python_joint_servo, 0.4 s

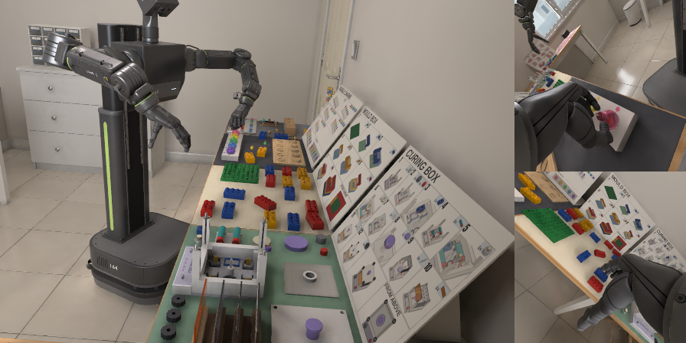R joints -35 108 24 79 131 -51 -43, 519 -484 167, 0 0 -100, 87 49 0, 81, tips 13 -10 103, 18 89 104, 3 90 105, -11 90 102, -24 88 86. L joints 94 68 -114 123 110 -45 -51, 375 174 45, 0 0 -100, 2 100 0, 13, tips 14 -21 90, 14 -57 91, 6 -36 60, -8 -34 54, -18 -33 48. Torso joints 635. Base. Camera 1171 -1316 515, -39 85 -36, 90 44 8
right.servo_j([-0.613, 1.877, 0.421, 1.387, 2.292, -0.891, -0.757])
right.gripper.move(0.081)
right.move_thumb(0.013, -0.010, 0.103)
right.move_index(0.018, 0.089, 0.104)
right.move_middle(0.003, 0.090, 0.105)
right.move_ring(-0.011, 0.090, 0.102)
right.move_little(-0.024, 0.088, 0.086)
left.servo_j([1.649, 1.189, -1.981, 2.150, 1.914, -0.787, -0.887])
left.gripper.move(0.013)
left.move_thumb(0.014, -0.021, 0.090)
left.move_index(0.014, -0.057, 0.091)
left.move_middle(0.006, -0.036, 0.060)
left.move_ring(-0.008, -0.034, 0.054)
left.move_little(-0.018, -0.033, 0.048)
torso.move(0.635)
base.move(0.000, 0.000, 0.000)

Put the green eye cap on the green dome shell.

left.servo_j([1.698, 1.218, -1.954, 2.184, 1.916, -0.821, -0.819])
left.move_thumb(0.014, -0.022, 0.090)
left.move_middle(0.006, -0.036, 0.062)
left.move_ring(-0.008, -0.034, 0.055)
left.move_little(-0.018, -0.033, 0.049)
